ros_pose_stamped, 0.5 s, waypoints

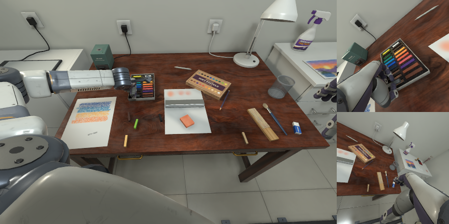R 449 -168 1080, 0 0 -100, 100 0 0, 96, tips 15 -12 123, 21 106 124, 4 106 125, -13 107 122, -28 104 102. L 522 457 773, 0 0 -100, -82 -58 0, 0, tips 17 -35 106, 19 -55 108, 7 -44 67, -10 -41 59, -21 -40 54. Base. Camera 117 36 1325, 55 30 -78, 47 -88 0
right_pose: {position: {x: 0.4494, y: -0.1681, z: 1.0803}, orientation: {x: -0.707, y: -0.707, z: 0.000, w: 0.000}}
right_gripper: {position: 0.0960}
right_thumb: {thumb_x: 0.0150, thumb_y: -0.0120, thumb_z: 0.1231}
right_index: {index_x: 0.0211, index_y: 0.1056, index_z: 0.1242}
right_middle: {middle_x: 0.0040, middle_y: 0.1063, middle_z: 0.1253}
right_ring: {ring_x: -0.0125, ring_y: 0.1067, ring_z: 0.1216}
right_little: {little_x: -0.0281, little_y: 0.1044, little_z: 0.1022}
left_pose: {position: {x: 0.5217, y: 0.4571, z: 0.7728}, orientation: {x: -0.888, y: 0.460, z: -0.001, w: 0.001}}
left_gripper: {position: 0.0000}
left_thumb: {thumb_x: 0.0173, thumb_y: -0.0352, thumb_z: 0.1063}
left_index: {index_x: 0.0193, index_y: -0.0552, index_z: 0.1081}
left_middle: {middle_x: 0.0067, middle_y: -0.0442, middle_z: 0.0667}
left_ring: {ring_x: -0.0096, ring_y: -0.0412, ring_z: 0.0593}
left_little: {little_x: -0.0213, little_y: -0.0403, little_z: 0.0542}
base: {forward: 0.0000, left: 0.0000, turn_left: 0.000}

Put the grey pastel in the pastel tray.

left_pose: {position: {x: 0.5211, y: 0.4562, z: 0.7626}, orientation: {x: -0.900, y: 0.433, z: 0.027, w: -0.045}}
left_thumb: {thumb_x: 0.0175, thumb_y: -0.0380, thumb_z: 0.1051}
left_index: {index_x: 0.0196, index_y: -0.0525, index_z: 0.1068}
left_middle: {middle_x: 0.0067, middle_y: -0.0443, middle_z: 0.0667}
left_ring: {ring_x: -0.0097, ring_y: -0.0413, ring_z: 0.0589}
left_little: {little_x: -0.0210, little_y: -0.0403, little_z: 0.0542}
base: {forward: 0.0000, left: -0.0001, turn_left: 0.000}
